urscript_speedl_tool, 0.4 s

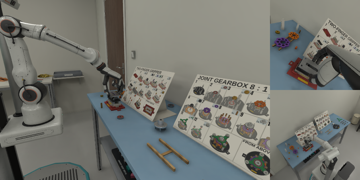R -157 287 992, -1 100 0, 90 1 43, 53, tips 21 29 176, 34 103 178, 9 103 178, -15 61 79, -31 60 72. Base. Camera 387, 0 26 96, 100 1 0

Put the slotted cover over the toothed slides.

speedl(in_tool([0.001, 0.000, 0.012, 0.00, 0.00, 0.00]), a=5)
rq_move(183)
set_thumb([0.000, 0.000, 0.000])
set_index([0.000, 0.000, 0.000])
set_middle([0.000, 0.000, 0.000])
set_ring([0.000, 0.000, 0.000])
set_little([0.000, 0.000, 0.000])
set_base([0.000, 0.000, 0.000])
